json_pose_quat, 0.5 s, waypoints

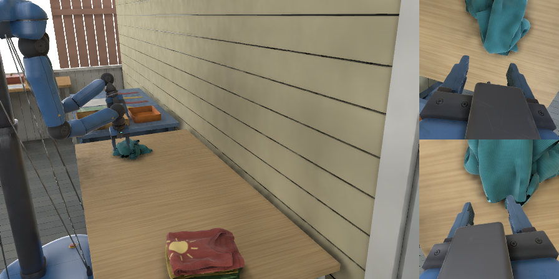R 407 28 78, 4 30 -95, 100 1 4, 61. L 446 209 191, 20 -23 -95, -98 -4 -20, 70. Base. Camera 158 -1894 753, 35 88 -33, 93 -38 -3
{"right": {"position": [0.407, 0.028, 0.078], "rotation": [0.092, -0.692, -0.706, -0.120], "gripper": 0.061}, "left": {"position": [0.446, 0.209, 0.191], "rotation": [0.011, 0.704, -0.694, 0.152], "gripper": 0.070}, "base": [0.000, 0.000, 0.000]}

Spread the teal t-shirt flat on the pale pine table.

{"right": {"position": [0.405, 0.041, 0.042], "rotation": [0.023, -0.698, -0.715, -0.012], "gripper": 0.055}, "left": {"position": [0.433, 0.249, 0.201], "rotation": [-0.007, 0.699, -0.688, 0.197]}}
